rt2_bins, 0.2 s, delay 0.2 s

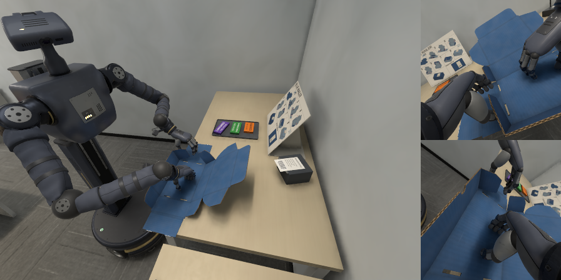R 528 -23 18, 7 0 -100, 5 100 1, 52, tips 15 13 124, 21 80 125, 4 80 125, -12 81 122, -28 83 109. L 482 140 56, 23 -15 -96, -97 -11 -22, 53, tips 13 -13 124, 21 -80 125, 4 -81 125, -12 -81 122, -27 -83 109. Base. Camera 879 -511 721, -29 73 -62, 94 33 -6

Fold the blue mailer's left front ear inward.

0 128 128 128 128 128 128 117 128 128 128 128 128 128 128 128 128 128 128 128 128 128 128 118 108 120 126 147 124 117 128 128 128 128 128 128 128 128 128 128 128 128 128 128 128 128 128 128
